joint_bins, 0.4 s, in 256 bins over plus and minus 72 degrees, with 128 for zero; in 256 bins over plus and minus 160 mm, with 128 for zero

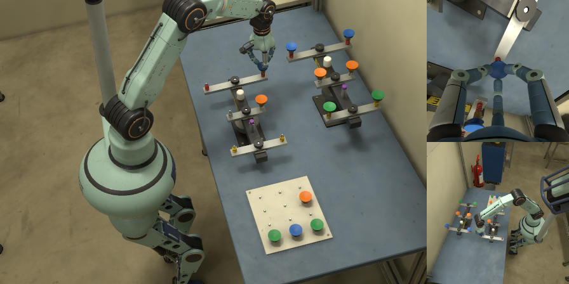R joints -27 31 87 -3 55 -57, 485 248 171, 0 1 -100, 7 100 1, 25, tips 0 -20 147, 18 11 147, -18 11 147. Torso joints 287. Base. Camera 95 -1209 1597, 7 62 -78, 97 -23 -9

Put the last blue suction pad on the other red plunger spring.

135 121 136 129 127 128 99 128 116 128 138 134 128 117 134 128 128 128 128 128
